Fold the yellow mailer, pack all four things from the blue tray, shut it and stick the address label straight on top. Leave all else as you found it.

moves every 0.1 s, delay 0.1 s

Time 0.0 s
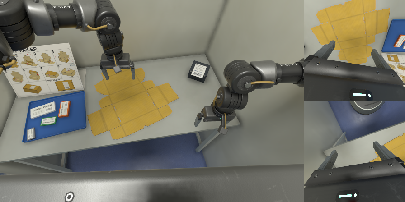C559 R564657312500600500400500498110e620570310 L464636363500600500400500498110e419546328

hold
B504500503
B515500512
B530501525
R498501504 L498503504 B543501538
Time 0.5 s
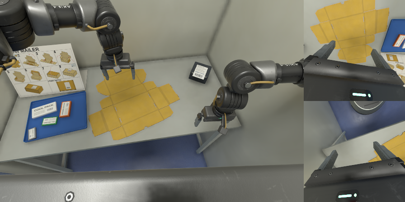C559 R564657313500600501400500498110e621570310 L464635363500600501400500498110e419547330

L496505507 B553502545
B559503549
B560503551
R499499499 B555502545
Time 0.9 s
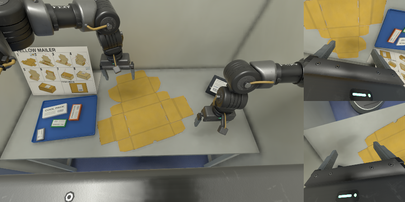C559 R563657312500600500400500498110e622569303 L464637362500600500400500498110e421546325

B546502537
B535501530
B521501519
R501499497 L502498497
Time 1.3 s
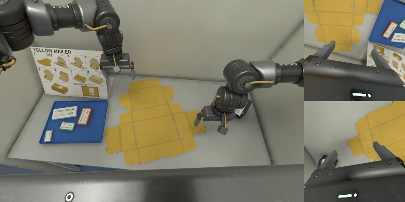C559 R564657312500600500400500498110e621569307 L464637362500600500400500498110e419546326

R502499496
hold
hold
hold
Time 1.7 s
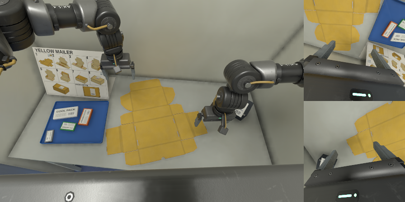C559 R564657312500600500400500498110e620570310 L464636363500600500400500498110e419547328

hold
hold
hold
hold
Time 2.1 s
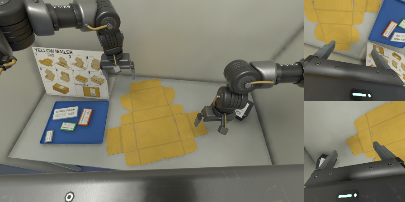C559 R564657312500600500400500498110e621569309 L464636362500600500400500498110e419546327

hold
R494504502500492500500e491496507 L498509496500515500490
R486509505500484500500e483492514 L496518493500531500478
R480513508500476500500e477498516 L494524490500541500500
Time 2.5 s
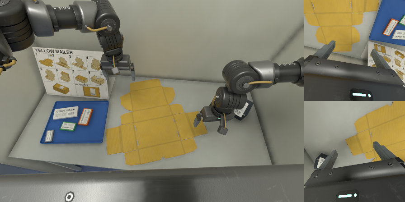C559 R562658313500600500400500491110e619569311 L464638362500600500401500511110e418547328

R478515507500472500500e476505514 L493525489500544500471
R477516507500471500500 L494526487500545500500
R478516507500471500500 L495525487500545500487
R478517507500471500500 L495525487500545500500
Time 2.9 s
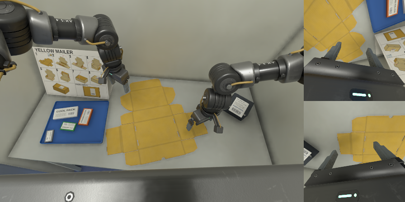C559 R554664316500600500411500455110e610570317 L462648357500600500425500566070e417549328

R477517507500471500494 L495525488500545500489e501505499
R476516508500471500500 L494525489500545500500e502504500
R476515507500471500500 L494525488500545500488e503505501
R477516507500471501500 L495526487500546500500e499513498
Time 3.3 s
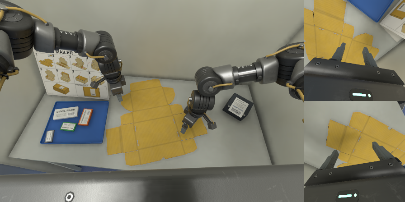C559 R544672319500600499436500423104e600575321 L459659352500600500479500598046e417552328

R478515507501471501500 L496524488500545500488e496517498
R478516507501471500500 L495525488500545500500e491525496
R477517507500470500500 L494526488500546500488e490526495
R477516508500470500500 L494525488500545500500e490525494
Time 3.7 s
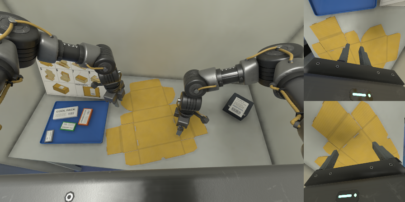C559 R535678322500600500472500404104e589578324 L457669347500600500541500591022e415559327

R477517507500471500500 L494526488500545500491e494522495
R479518506501474500500 L495525489500545500500e495521495
R481521506501478500500 L495526490500544500494e495521494
R484528505500486500500 L494533490500536500500e495530491
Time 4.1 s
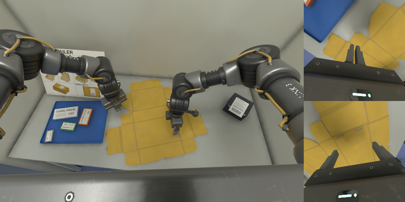C559 R527685325500600500511500401104e578581325 L455679343500600500587500549000e413568325

R486533504 L493540491500526500500e498533490
R489530503 L492543494500513500500
R492523502 L494540497
R496512501 L496525499501501500500
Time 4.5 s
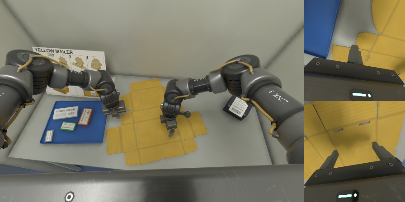C559 R521697327500600499520499402104e570588323 L452696340500600499598500520000e413581322

L499509499
hold
hold
hold
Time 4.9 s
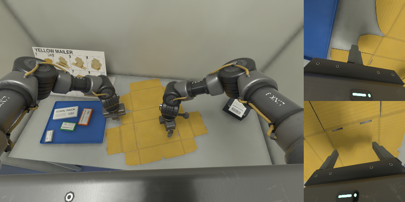C559 R520699327500600500519500402104e567591322 L451700340500600500598500519000e414585320

R496510501 L498510502
R493519501 L497519502
R494519500 L498519500
R498509500 L499510501
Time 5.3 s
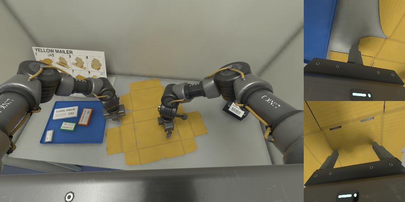C559 R519703327500600500519500402104e565593321 L451704340500600500598500519000e415588319

R500505500 L499505501
R500504499 L500504500
R500505500 L500503499
R500505500
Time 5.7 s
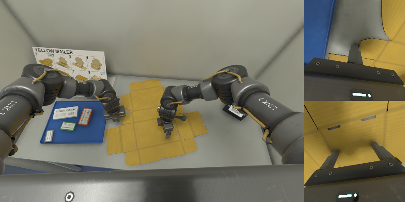C559 R519706327500600500519500402104e564596320 L450707340500600500598500519000e416591318

R500508500
R501511500500500500500
R501512500
hold
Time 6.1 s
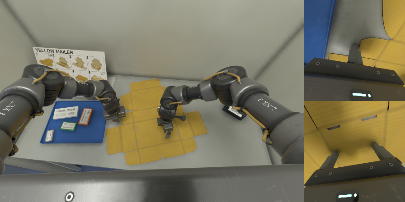C559 R518707328500600500519500402104e563596321 L450707341500600501598500519000e416591319

hold
hold
hold
L500501503
L500501504
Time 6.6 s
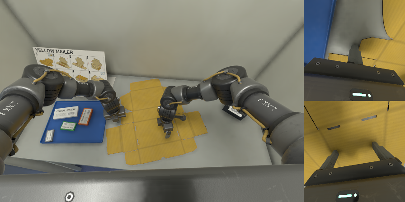C559 R518707328500600500519500402104e564596321 L450707341500600501598500519000e416591319

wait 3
L500502502
L500503502
hold
hold
R499512500 L502502502
R499513500 L504501502
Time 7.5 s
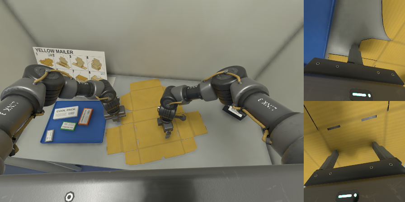C559 R518707328500600500519500402104e563596321 L450707341500600501598500519000e417591319

L506501503
L505501503
hold
L504501503
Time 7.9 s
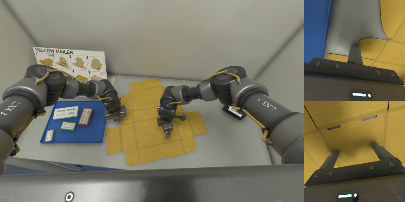C559 R518707328501600500519500402104e563596321 L451707341499600500598501519000e418591320

L504498503
R498513500 L504494503
L505490504
L507487504
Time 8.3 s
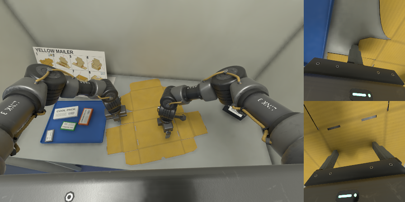C559 R519707328501600500519500402104e563596321 L452706341499600500598501519000e418591320

L509485505
L511483505
L514484506
L517484506
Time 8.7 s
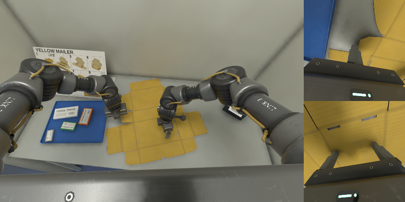C559 R519707328501600500519500402104e563596321 L453700342498600500598501519000e417587322

L519486507
L522489507
L525492508500500497500
L529496509500500496500
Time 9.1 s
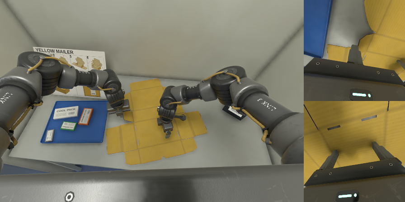C559 R519707329501600500519500402104e563596321 L458693343498600500598502519000e419582324

L530502509500500496500
L531506509501500495500
L530512508501500494500
L525516508501500495500
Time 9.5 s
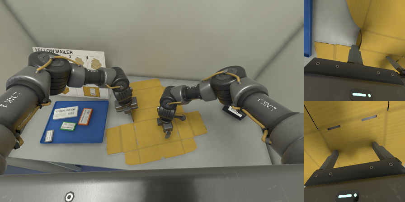C559 R518707328501600500519500402104e563596321 L470693345504600501598496519000e426584324

L520521507501500496500
L515524505501500497500
L508525504
L504522503
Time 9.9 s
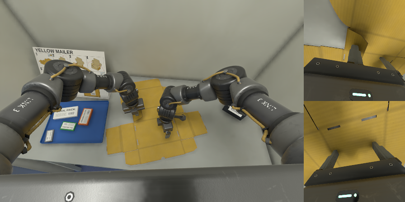C559 R518707328501600500519500402104e563596321 L479700347510600502598490519000e433590321

L501514503
hold
L499502502
hold
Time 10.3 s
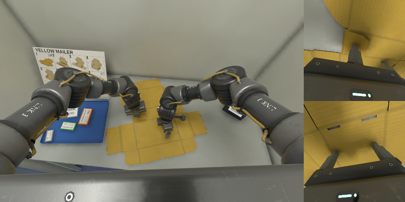C559 R518707328501600500519500402104e563596321 L481705347510599502598490519000e437594319

hold
L498485499499500501500
L497467493499500502500
L495455485499500503500
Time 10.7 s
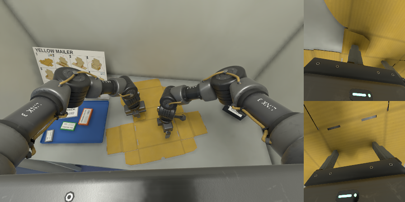C559 R518707328501600500519500402104e563596321 L480703347510600502598490519000e435593320

L493455474498500504500
L489467461498500504500e477476507
L485482450
L483494443499500502500
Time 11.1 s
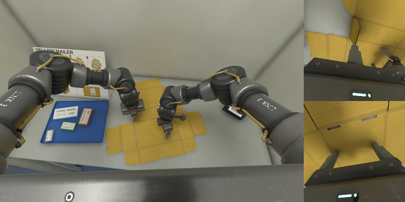C559 R518707328501600500519500402104e563596321 L477686337505600502598495520000e425582325

L482498442
L483500442498500502500
L482500442
L483500443499500502500e495511495
